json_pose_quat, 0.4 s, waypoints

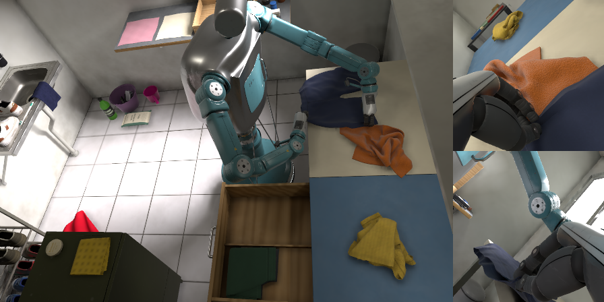R 352 -27 852, -1 72 -69, 0 69 72, 0, tips 12 39 124, 22 47 124, 3 49 125. L 617 15 836, 2 -6 -100, -35 94 -6, 0, tips 16 -43 122, 20 -56 123, 4 -58 123. Base. Camera 688 -1013 2121, -39 46 -79, 90 36 -24
{"right": {"position": [0.352, -0.027, 0.852], "rotation": [0.002, 0.003, -0.920, -0.392], "gripper": 0.000, "thumb": [0.012, 0.039, 0.124], "index": [0.022, 0.047, 0.124], "middle": [0.003, 0.049, 0.125]}, "left": {"position": [0.617, 0.015, 0.836], "rotation": [0.003, -0.175, 0.984, -0.032], "gripper": 0.000, "thumb": [0.016, -0.043, 0.122], "index": [0.020, -0.056, 0.123], "middle": [0.004, -0.058, 0.123]}, "base": [0.000, 0.000, 0.000]}

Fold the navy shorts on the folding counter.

{"right": {"position": [0.352, -0.028, 0.853], "rotation": [0.002, 0.004, -0.920, -0.392], "thumb": [0.021, 0.079, 0.100], "index": [0.017, 0.020, 0.108], "middle": [0.006, 0.035, 0.116]}, "left": {"position": [0.618, 0.013, 0.832], "rotation": [0.005, -0.181, 0.983, -0.027], "thumb": [0.017, -0.056, 0.115], "index": [0.020, -0.047, 0.120], "middle": [0.004, -0.056, 0.122]}}
